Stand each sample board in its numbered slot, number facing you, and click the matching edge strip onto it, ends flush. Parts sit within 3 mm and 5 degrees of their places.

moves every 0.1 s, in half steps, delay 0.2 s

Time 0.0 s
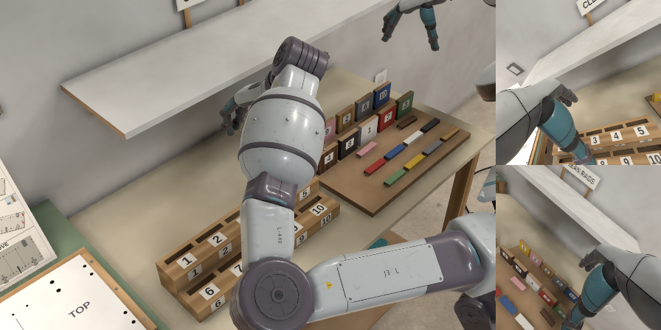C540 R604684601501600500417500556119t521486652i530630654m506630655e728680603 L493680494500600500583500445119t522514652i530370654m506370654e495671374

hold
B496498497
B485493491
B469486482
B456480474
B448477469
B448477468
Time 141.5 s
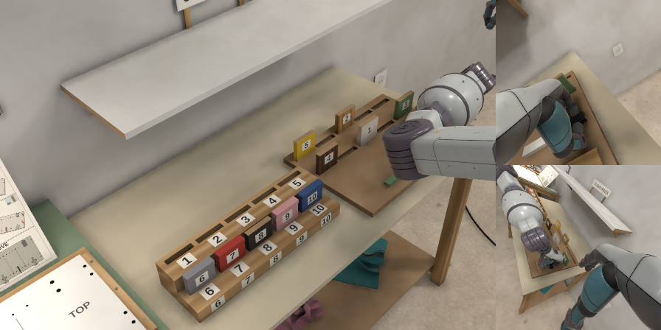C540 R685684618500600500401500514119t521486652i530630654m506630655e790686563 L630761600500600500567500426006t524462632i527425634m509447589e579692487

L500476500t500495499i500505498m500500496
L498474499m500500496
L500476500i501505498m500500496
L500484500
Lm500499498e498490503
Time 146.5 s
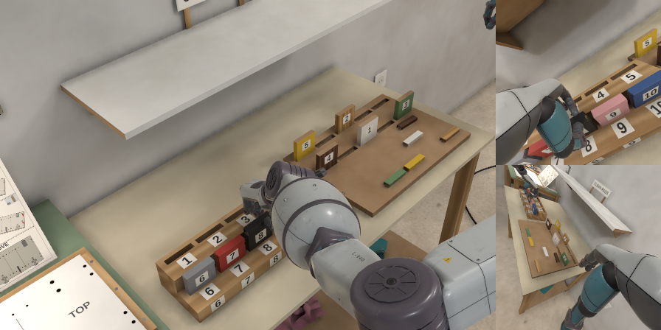C540 R685684618500600500401500514119t521486652i530630654m506630655e790686563 L491740481498600503568503427007t525462633i527426635m509444578e538653354

L500508500
L500508500
L498506499
hold
hold
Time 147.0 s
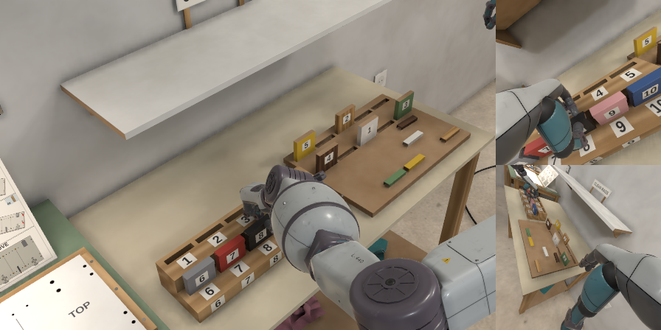C540 R685684618500600500401500514119t521486652i530630654m506630655e790686563 L491742481499600503568503427007t525462633i527426635m509444578e538654354

hold
Lt501489496i502511494m500501502
L500502500t502481492i503518490
L500504500t502477489i504522487
L502508501t502477489i502522486m500500499
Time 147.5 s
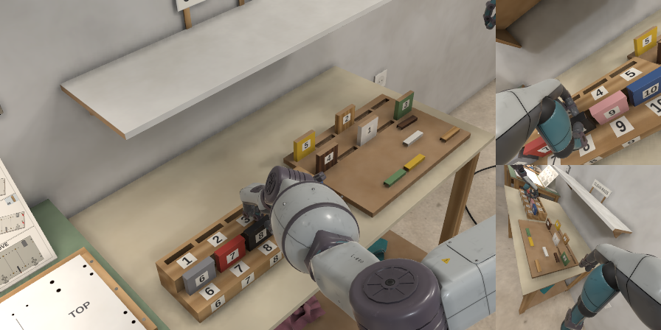C540 R685684618500600500401500514119t521486652i530630654m506630655e790686563 L491742481499600503568503427006t525461633i528427635m509445580e538654354

L502514501t502476488i500523485
L501522498m500499499
L499530497t504477490
L500536496
L500538496t504477489i505522487
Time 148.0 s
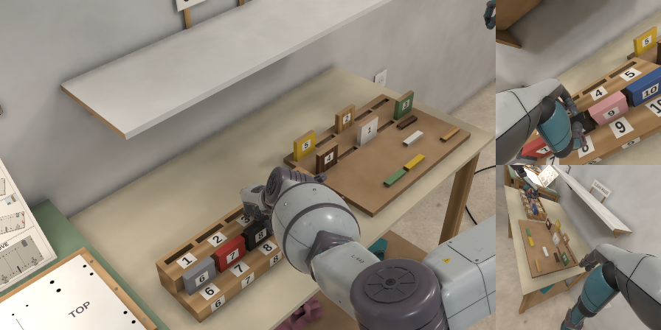C540 R685684618500600500401500514119t521486652i530630654m506630655e791686563 L491743482498600504568504427005t524460632i527427635m509444579e538654354

hold
L499522497
L499508497
L499498497
L499490497
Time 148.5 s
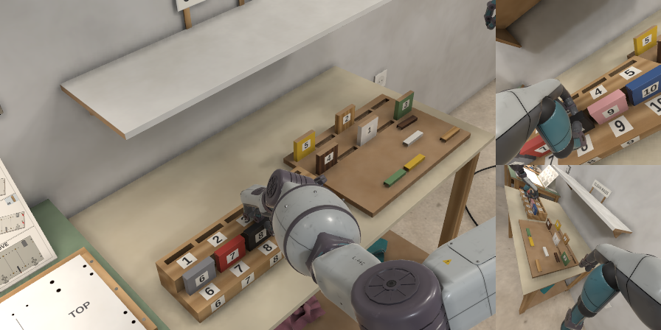C540 R685684618500600500401500514119t521486652i530630654m506630655e790686563 L491743482499600504568504427004t524460631i527427633m509444579e538655354

L498486499
L500486500
L500490500
L500496500
hold
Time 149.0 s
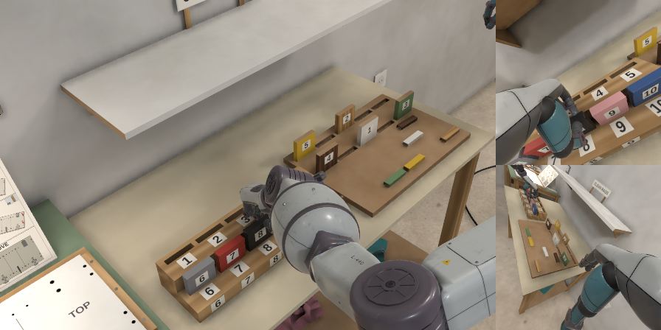C540 R685684618500600500401500514119t521486652i530630654m506630655e790686563 L491741481499600503568503427004t524460632i527427634m509444579e538654354

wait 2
L500502500
L500506500
L500510500
L500512500t502482492i503517491e498496503
Lt501494498i501506498
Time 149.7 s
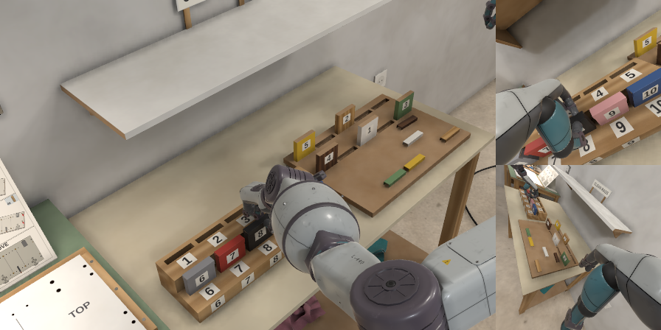C540 R685684618500600500401500514119t521486652i530630654m506630655e790686563 L491742482499600503568503427004t524460632i527427634m509444579e538655354

Lt500501500i499500500
hold
Lt499500499i499500499
Lt500500499i499500499
Lt500503499i499498499
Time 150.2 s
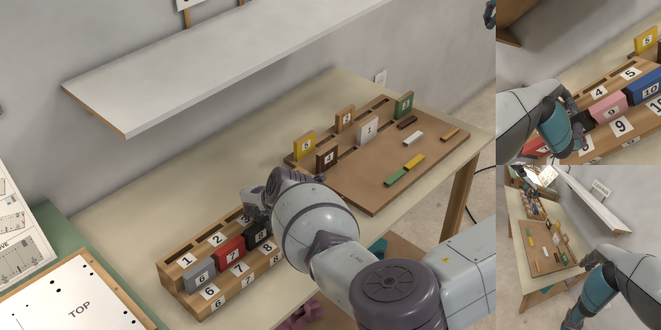C540 R685684618500600500401500514119t521486652i530630654m506630655e790686563 L491743482499600503568503427007t524462632i527425635m509444579e538654354

Lt500507501i498492500m500501504
Lt500508502i498490500m500500507
Lt500504501i499494501m500500507
Lt500499500m500500507
Lm500501506
Lm500501505
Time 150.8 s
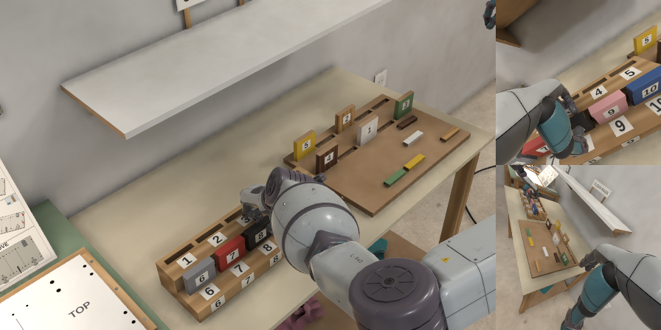C540 R685684618500600500401500514119t521486652i530630654m506630655e790686563 L491743482499600503568503427020t524470633i525416635m509444586e538654354

L500498500
L500494500
L500484500m500500501
L500474500
L500462500
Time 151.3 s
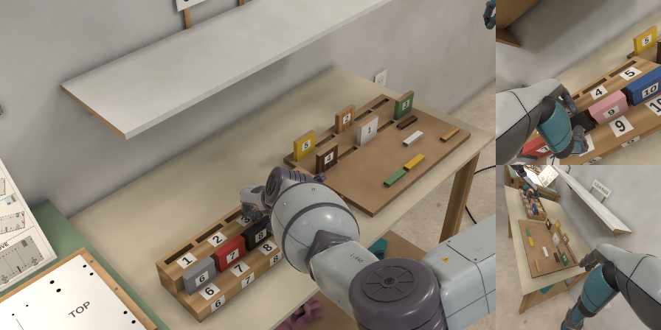C540 R685684618500600500401500514119t521486652i530630654m506630655e790686563 L491742482499600503568503427017t524468633i525416635m509446592e538654354

L502456501
L506458506
L509468508
L508482507
hold
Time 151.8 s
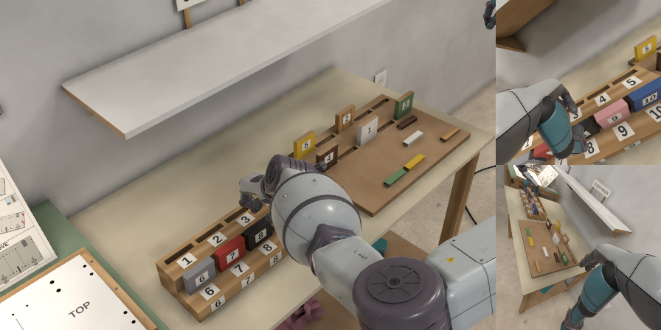C540 R685684618500600500401500514119t521486652i530630654m506630655e790686563 L491733482499600504568504427016t524467633i525416635m509446593e539651353

hold
hold
hold
Lt501503505i499495507m499500505
Lt501515516i499481517m499498524
Lt500529520i501465518m498473550
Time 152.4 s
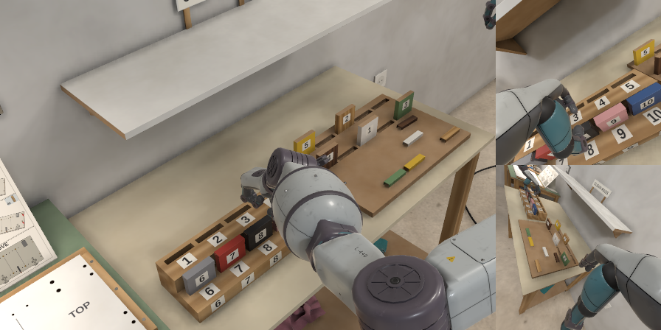C540 R685684618500600500401500514119t521486652i530630654m506630655e790686563 L492731483499600503568503427018t524468634i525415637m509446594e538651353

Lt501538513i505467510m498433553
Lt498530503i506476501m499437533
Lt497516498m500459508
Lt497506498m500480500
hold
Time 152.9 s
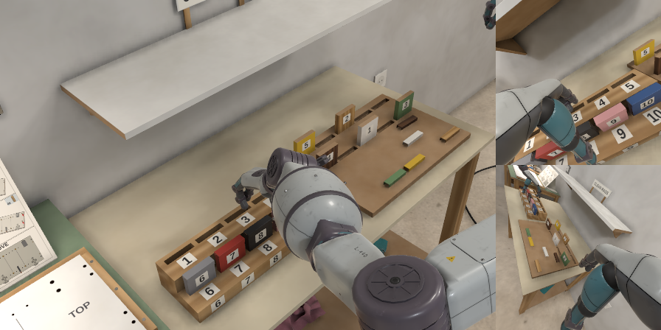C540 R685684618500600500401500514119t521486652i530630654m506630655e790686563 L492731483499600503568503427116t523512653i530371654m506380655e538651353

Lm500494500
Lt500497501i500501501
L503496506t500491502i500504501m500504500
L511488516t500488502i500507501m500507500
L522484534t500488500i500509500m500510499
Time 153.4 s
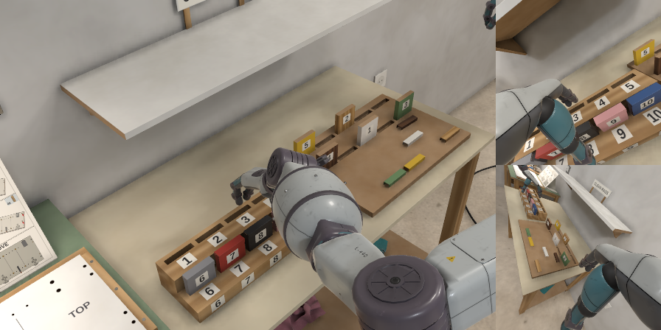C540 R685684618500600500401500514119t521486652i530630654m506630655e790686563 L492731483499600503568503427119t522512652i530372654m506370655e538651353

L533488550t500490500i500510500m500510500
L541496561t500491499i500510499m500511500e480508549
L545500566t500491500i500510500m500511500e480508553
L544502568t500490500i500510500m500511500e481512556
L545504566t500489500i500510500m500510500e483516557
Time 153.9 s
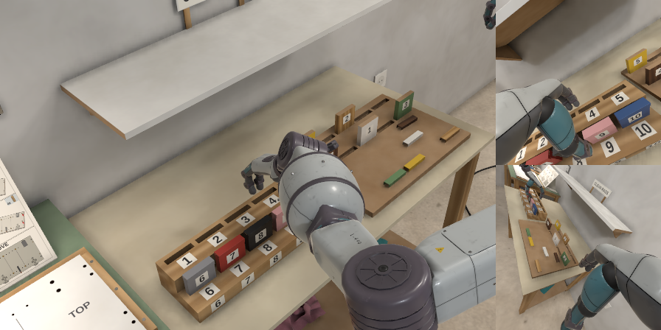C540 R685684618500600500401500514119t521486652i530630654m506630655e791686563 L501729495499600503568503427084t522493653i530390654m506388654e535652362

L543504565498502499500t500490500i500511500m500510500
L542500567t500491500i500511500m500511500
L544502568497500501500t500491500i500511500m500511500
L545502566497500501500t500492500i500511500m500511500
L545500566t500491500i500511500m500511500e488510567
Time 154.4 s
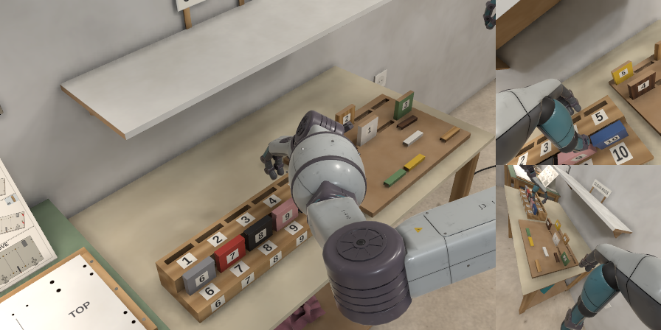C540 R685684618500600500401500514119t521486652i530630654m506630655e790686563 L512729512499600502568502426052t522478653i530407655m506405654e531657377

L543498565t500491500i500505500m500511500e489506566
L545496566498502499500t500492500i500505500m500505500
L545494566t500496500i500504500m500504500
L544492568t500497499i500503499
L542494567t501486496i500510497m500507498e498506571
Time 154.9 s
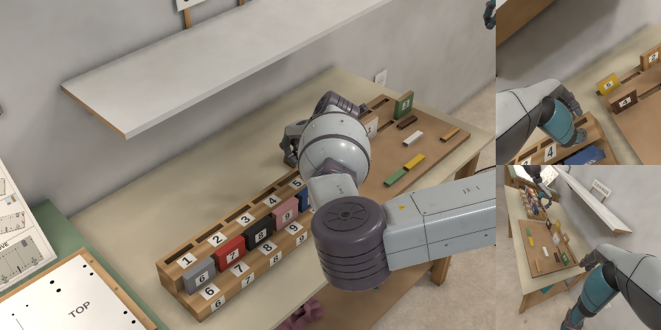C540 R685684618500600500401500514119t521486652i530630654m506630655e790686563 L522729527500600501567500426029t522466654i530417655m506418655e529659391

L543494565t500497499i500502499m500501499e498502573
L545492566500500500500t500491498i500506499m500503499
L546498564498500499500t499507502i500495502m500497501
L541502564
L534510553
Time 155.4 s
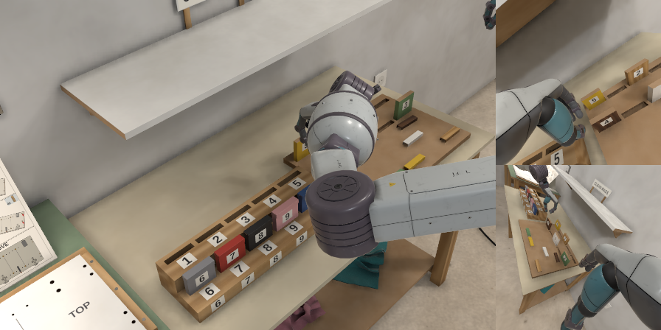C540 R685684618500600500401500514119t521486652i530630654m506630655e790686563 L534727546500600500567500426014t522457652i530424653m506422653e529662413

L524520535e507510539
L513526517
L504530505
L502524501
L500512500
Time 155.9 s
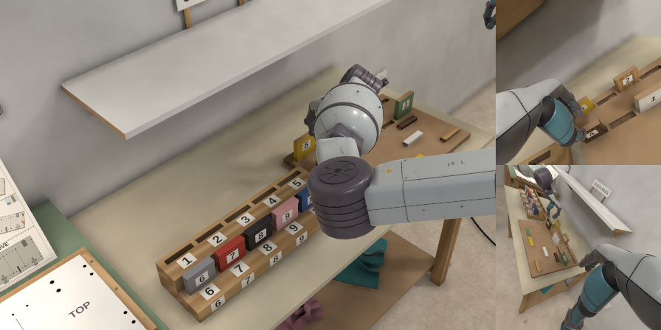C540 R685684618500600500401500514119t521486652i530630654m506630655e790686563 L540731554500600499567499426024t521464653i530420655m506419654e530664422

hold
L500500500
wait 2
L500510500
L499520502
L499530502
